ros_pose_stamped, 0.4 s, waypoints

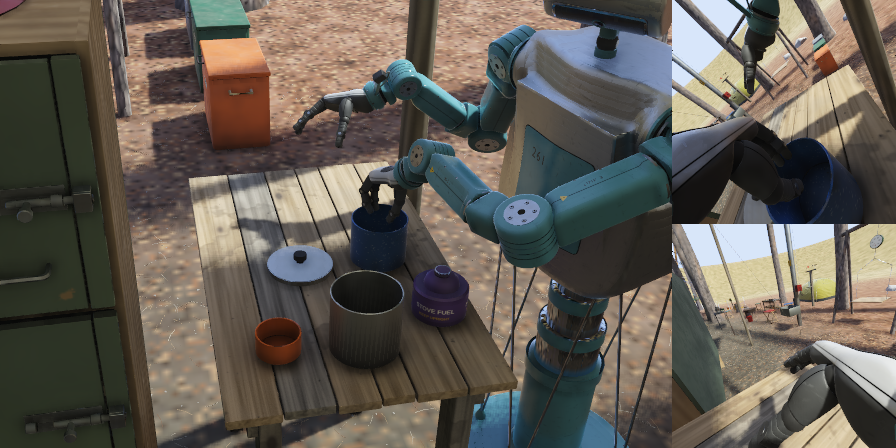R 414 -443 209, 71 33 -62, 42 -91 0, 96, tips 15 -12 123, 21 106 124, 4 106 125. L 364 -233 116, 3 -13 -99, -30 94 -13, 31, tips 15 -24 124, 21 -69 125, 4 -69 125. Base. Camera 1117 1037 992, -39 -76 -53, -90 44 2
right_pose: {position: {x: 0.4138, y: -0.4426, z: 0.2094}, orientation: {x: -0.879, y: -0.192, z: -0.427, w: 0.092}}
right_gripper: {position: 0.0960}
right_thumb: {thumb_x: 0.0150, thumb_y: -0.0120, thumb_z: 0.1231}
right_index: {index_x: 0.0212, index_y: 0.1057, index_z: 0.1242}
right_middle: {middle_x: 0.0040, middle_y: 0.1063, middle_z: 0.1253}
left_pose: {position: {x: 0.3644, y: -0.2333, z: 0.1159}, orientation: {x: -0.153, y: 0.986, z: -0.067, w: 0.007}}
left_gripper: {position: 0.0305}
left_thumb: {thumb_x: 0.0153, thumb_y: -0.0239, thumb_z: 0.1244}
left_index: {index_x: 0.0210, index_y: -0.0693, index_z: 0.1252}
left_middle: {middle_x: 0.0043, middle_y: -0.0694, middle_z: 0.1254}
base: {forward: 0.0000, left: 0.0000, turn_left: 0.000}

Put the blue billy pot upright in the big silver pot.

right_pose: {position: {x: 0.4141, y: -0.4422, z: 0.2096}, orientation: {x: -0.878, y: -0.197, z: -0.426, w: 0.094}}
right_index: {index_x: 0.0212, index_y: 0.1056, index_z: 0.1243}
left_pose: {position: {x: 0.3644, y: -0.2333, z: 0.0909}, orientation: {x: -0.157, y: 0.985, z: -0.067, w: 0.006}}
left_thumb: {thumb_x: 0.0153, thumb_y: -0.0241, thumb_z: 0.1244}
left_index: {index_x: 0.0210, index_y: -0.0688, index_z: 0.1257}
left_middle: {middle_x: 0.0042, middle_y: -0.0693, middle_z: 0.1254}
base: {forward: -0.0002, left: -0.0007, turn_left: 0.000}
